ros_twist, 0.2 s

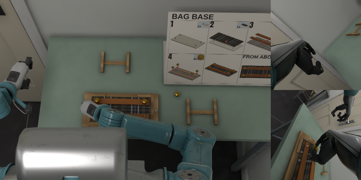R 398 32 49, 36 -17 -92, 42 91 0, 6, tips 18 31 107, 18 60 107, 6 44 66. L 504 274 119, 41 -7 -91, -89 16 -42, 19, tips 17 -23 106, 17 -70 108, 6 -43 74. Base. Camera -52 -124 1310, 39 2 -92, 3 -100 -1

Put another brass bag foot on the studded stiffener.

right_twist: {linear: {x: -0.012, y: 0.006, z: -0.015}, angular: {x: 0.00, y: 0.00, z: 0.00}}
right_gripper: {position: 0.004}
right_thumb: {thumb_x: 0.000, thumb_y: 0.000, thumb_z: 0.000}
right_index: {index_x: 0.000, index_y: 0.000, index_z: 0.000}
right_middle: {middle_x: 0.000, middle_y: 0.000, middle_z: 0.000}
left_twist: {linear: {x: 0.000, y: 0.000, z: 0.000}, angular: {x: 0.00, y: 0.00, z: 0.00}}
left_gripper: {position: 0.019}
left_thumb: {thumb_x: 0.000, thumb_y: 0.000, thumb_z: 0.000}
left_index: {index_x: 0.000, index_y: 0.000, index_z: 0.000}
left_middle: {middle_x: 0.000, middle_y: 0.000, middle_z: 0.000}
cmd_vel: {linear: {x: 0.000, y: 0.000}, angular: {z: 0.00}}
